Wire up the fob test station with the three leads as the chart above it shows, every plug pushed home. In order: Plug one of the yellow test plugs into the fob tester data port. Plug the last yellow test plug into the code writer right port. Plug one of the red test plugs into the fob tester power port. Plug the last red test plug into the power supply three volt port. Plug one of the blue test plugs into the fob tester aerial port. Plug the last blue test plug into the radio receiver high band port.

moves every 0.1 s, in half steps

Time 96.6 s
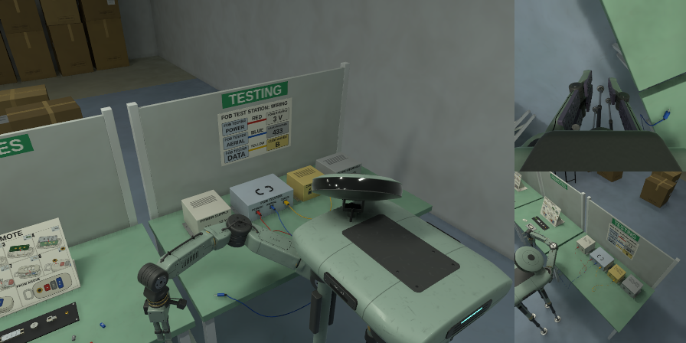C530 R418765451500600500497500600027e475715517

B515457500
B516456500
B517455501
B517455501
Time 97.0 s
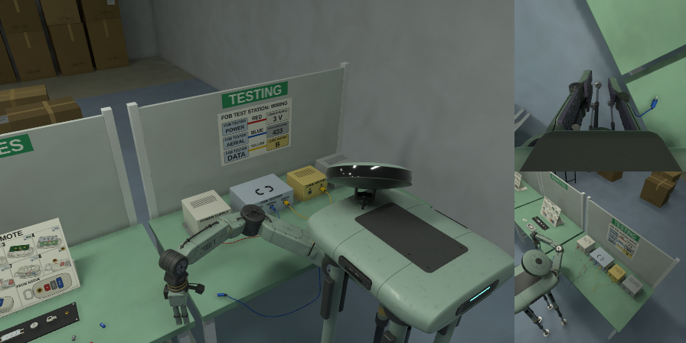C530 R430765466500600500497500600027e487715532

B516455500
B516454500
B517454500
B517455501
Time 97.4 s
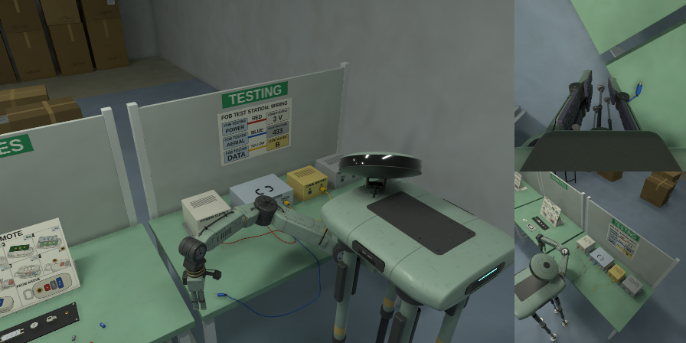C530 R443765482500600500497500600027e500715547

B516458501
B514461501
B513464500
B512466500
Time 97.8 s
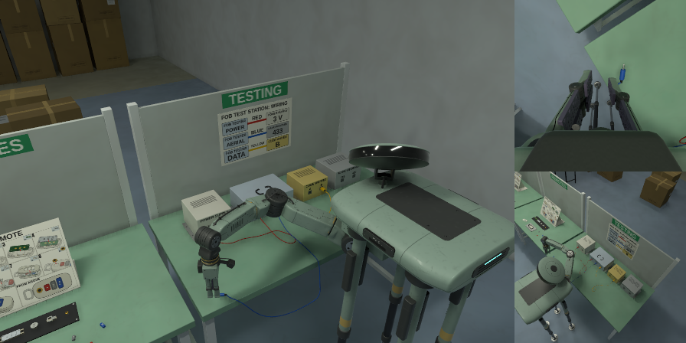C530 R453765495500600500497500600027e511715561

B511469500
B509473500
B508478500
B507482500
